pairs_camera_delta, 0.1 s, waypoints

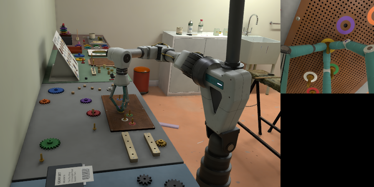R -105 87 1389, -5 93 35, 97 -4 24, 5, tips 0 -8 199, 10 5 197, -7 3 197. Base. Camera 625, 6 -93 -37

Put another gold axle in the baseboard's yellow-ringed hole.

position x=+1 y=-39 z=-19 rotation rx=+0.0 ry=+0.0 rz=-0.1 grip=+18 thumb thumb_x=+0 thumb_y=-9 thumb_z=+0 index index_x=+6 index_y=+3 index_z=+1 middle middle_x=-8 middle_y=+6 middle_z=+1 | base forward=+0 left=+0 turn_left=+0.0
